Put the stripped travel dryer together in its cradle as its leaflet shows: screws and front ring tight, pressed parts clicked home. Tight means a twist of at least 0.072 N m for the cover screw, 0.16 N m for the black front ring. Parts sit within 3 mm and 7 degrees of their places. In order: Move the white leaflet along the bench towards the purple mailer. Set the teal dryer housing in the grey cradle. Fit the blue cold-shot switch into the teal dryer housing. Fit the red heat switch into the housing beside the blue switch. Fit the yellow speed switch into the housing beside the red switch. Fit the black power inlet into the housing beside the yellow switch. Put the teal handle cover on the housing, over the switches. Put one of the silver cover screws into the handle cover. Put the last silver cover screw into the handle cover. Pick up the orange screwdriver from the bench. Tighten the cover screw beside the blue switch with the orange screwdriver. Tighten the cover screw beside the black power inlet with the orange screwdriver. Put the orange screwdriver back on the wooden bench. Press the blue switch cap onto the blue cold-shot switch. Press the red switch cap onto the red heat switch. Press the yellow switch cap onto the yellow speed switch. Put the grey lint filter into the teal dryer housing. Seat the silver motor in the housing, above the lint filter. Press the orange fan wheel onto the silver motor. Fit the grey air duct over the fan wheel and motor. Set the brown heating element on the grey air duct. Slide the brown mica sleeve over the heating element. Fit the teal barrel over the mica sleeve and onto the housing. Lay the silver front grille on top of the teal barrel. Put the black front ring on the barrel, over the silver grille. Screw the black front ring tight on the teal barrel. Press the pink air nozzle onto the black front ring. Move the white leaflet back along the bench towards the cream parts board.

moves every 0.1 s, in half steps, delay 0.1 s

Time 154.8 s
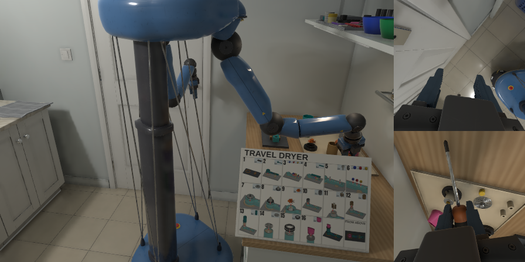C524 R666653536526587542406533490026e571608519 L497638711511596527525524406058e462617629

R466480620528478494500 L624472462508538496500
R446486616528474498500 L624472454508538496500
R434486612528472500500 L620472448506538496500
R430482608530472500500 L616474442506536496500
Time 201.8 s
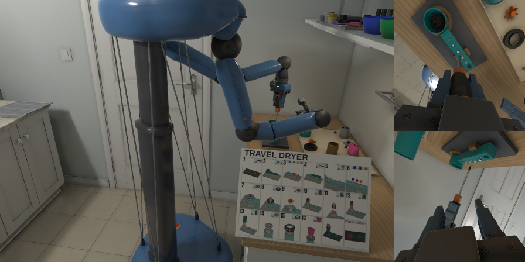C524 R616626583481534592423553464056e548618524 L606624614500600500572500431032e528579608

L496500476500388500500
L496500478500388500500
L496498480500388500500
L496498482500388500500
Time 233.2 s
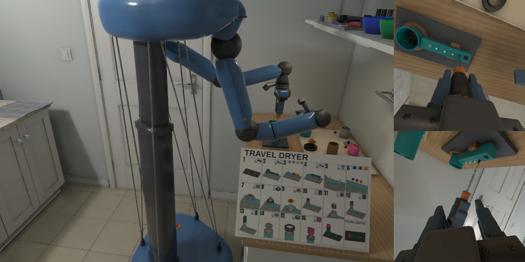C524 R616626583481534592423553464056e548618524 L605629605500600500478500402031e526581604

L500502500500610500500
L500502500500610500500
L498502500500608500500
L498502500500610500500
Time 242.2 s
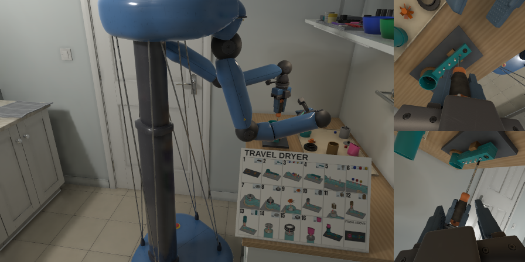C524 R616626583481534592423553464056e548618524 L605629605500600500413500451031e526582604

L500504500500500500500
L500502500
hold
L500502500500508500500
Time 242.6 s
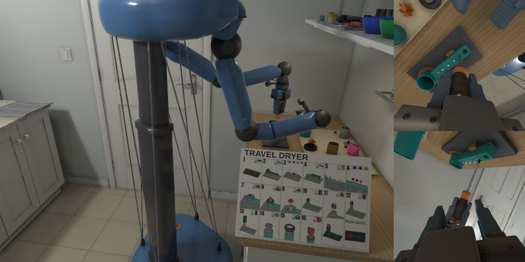C524 R616626583481534592423553464056e548618524 L605629605500600500413500450031e526582604

L500502500500548500500
L498502500500590500500
L498502500500610500500
L498502500500612500500
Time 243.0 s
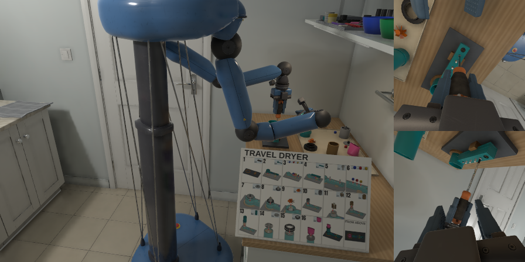C524 R616626583481534592423553464056e548618524 L605629605500600500400500494031e526582604

L498502500500614500500
L498502500500614500500
L498502502500612500500
L498502502500604500500
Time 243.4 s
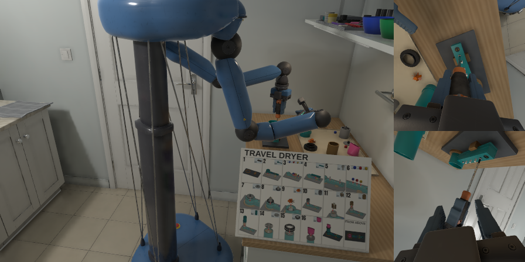C524 R616626583481534592423553464056e548618524 L604629605500600500439500579031e525582604

L500502500500566500500
hold
L500502500500504500500
L500502500500502500500
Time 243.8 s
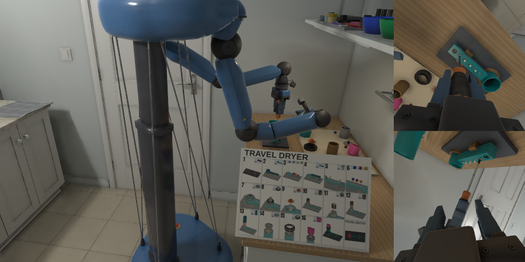C524 R616626583481534592423553464056e548618524 L604629605500600500464500593031e525582604

hold
L500502500500500500500
L500500500500490500500
L500498500500482500500
L500492500500486500500
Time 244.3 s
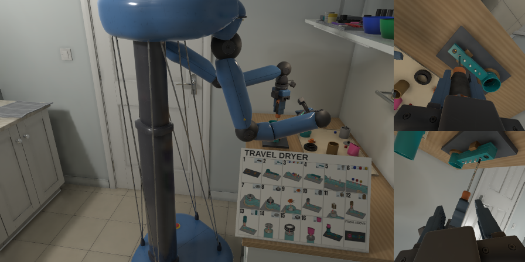C524 R616626583481534592423553464056e548618524 L605629605500600500460500592031e525582604

L500486500500486500500
L500488498500452500500
L500494498500414500500
L500498498500398500500
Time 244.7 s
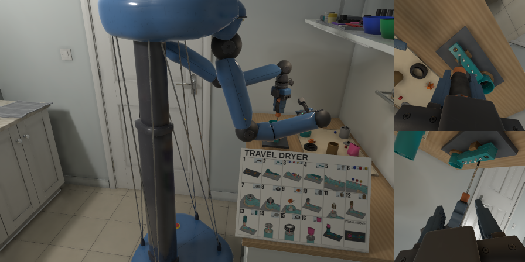C524 R616626583481534592423553464056e548618524 L605628605500600500435500576031e526582604

L500498500500396500500
L502498500500394500500
L502498500500394500500
L500498500500394500500
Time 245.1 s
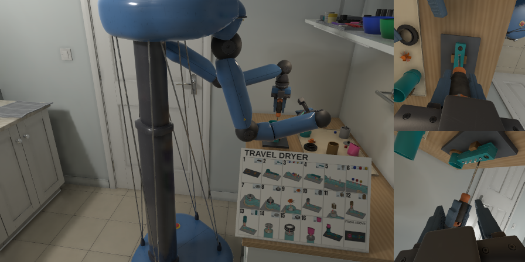C524 R616626583481534592423553464056e548618524 L605627605500600500400500506031e526581604

L500500500500402500500
L500500500500438500500
hold
hold
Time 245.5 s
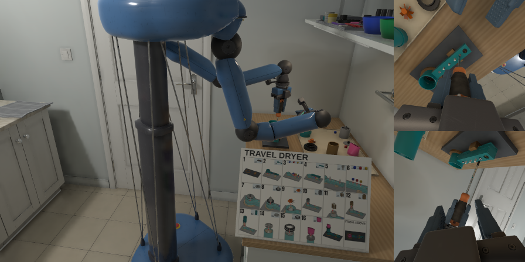C524 R616626583481534592423553464056e548618524 L605627605500600500413500450031e526581604

hold
L498498500500500500500
hold
L498502500
L500506500
L500508500
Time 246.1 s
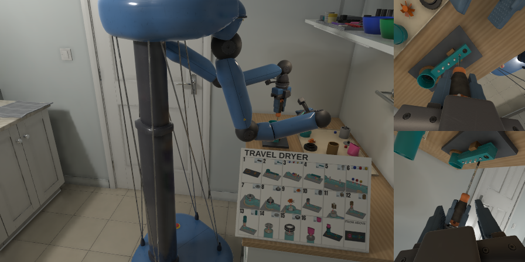C524 R616626583481534592423553464056e548618524 L605628605500600500413500450031e526581604

L500508500500508500500
L498506500500548500500
L498502500500590500500
L498502500500608500500
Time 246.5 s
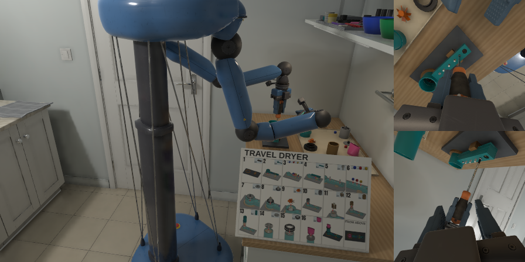C524 R616626583481534592423553464056e548618524 L605629605500600500406500465031e526582604

L498502500500608500500
L498502500500582500500
L500500500500492500500
hold
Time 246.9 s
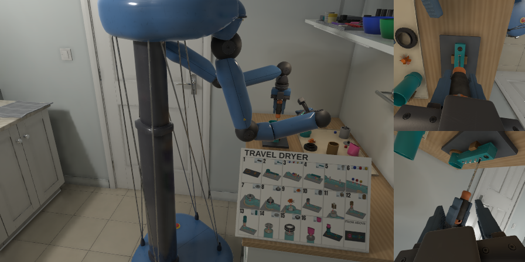C524 R616626583481534592423553464056e548618524 L605629605500600500406500534031e525582604

hold
hold
hold
L500500500500512500500
L500502500500524500500
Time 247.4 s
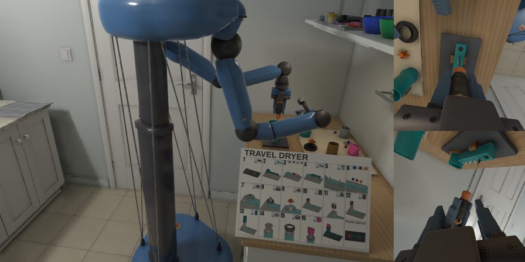C524 R616626583481534592423553464056e548618524 L605629605500600500402500521031e525582604

L500502500500528500500
L500502500500528500500
L500502500500518500500
hold
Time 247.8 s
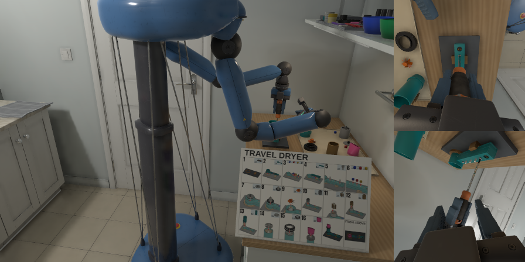C524 R616626583481534592423553464056e548618524 L605629605500600500408500540031e526582604

hold
L500502500500492500500
L500498500500482500500
L500494500500486500500
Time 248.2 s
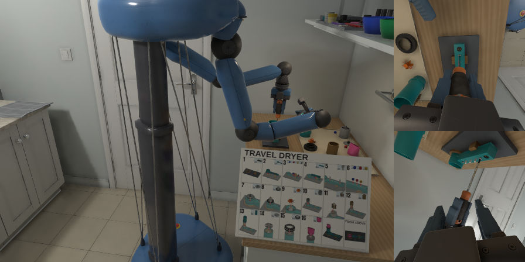C524 R616626583481534592423553464056e548618524 L605629605500600500407500537031e526582604

L500486500
L500476500
L500472498498496498500
L504486494490480486500
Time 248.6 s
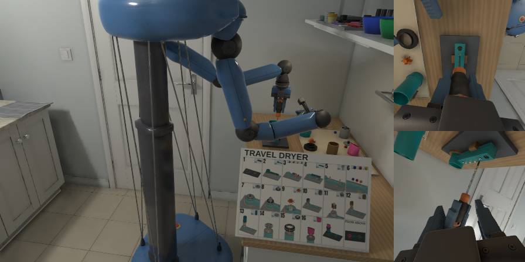C524 R616626583481534592423553464056e548618524 L605626605500600500405500532031e526581604

L506504488482462474500
L508512488480452464500
L510512490480448458500
L510512492484446456500
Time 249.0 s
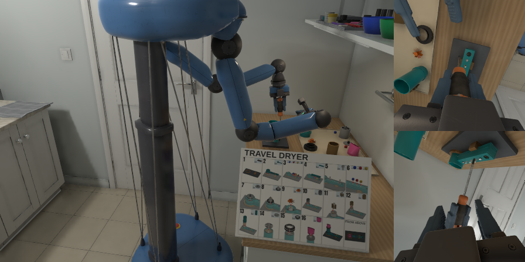C524 R616626583481534592423553464056e548618524 L607626603524597491403524502031e514595605

L510510494490446458500
L508510496494458464500
L506508496498472474500
L502504498500484486500
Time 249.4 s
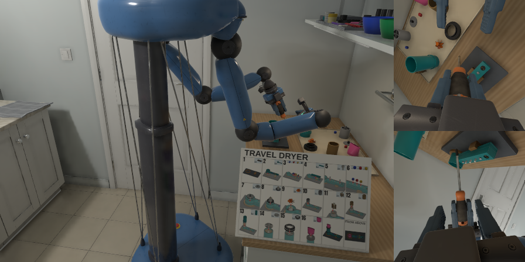C524 R616626583481534592423553464056e548618524 L609629602553585498419549467031e501606603

hold
hold
L500500500
hold
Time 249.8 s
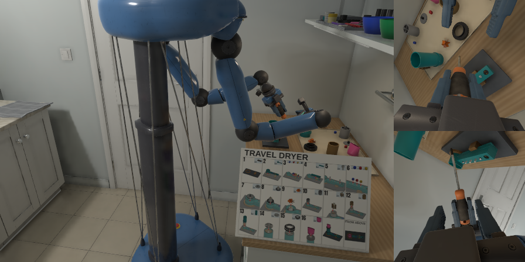C524 R616626583481534592423553464056e548618524 L609629602556583500423552463031e500607602

hold
L500500500
hold
hold
L500500500
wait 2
R496506516
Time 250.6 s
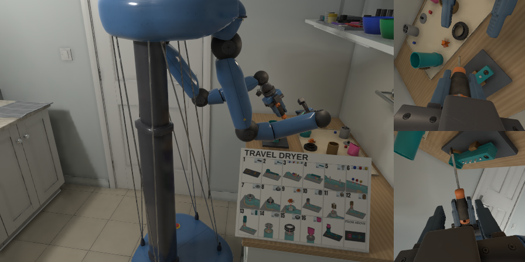C524 R616626583481534592423553464056e548618524 L609630602556583500423552464031e500606602

R492512534
R488518550
R488522560
R488522560500500498500
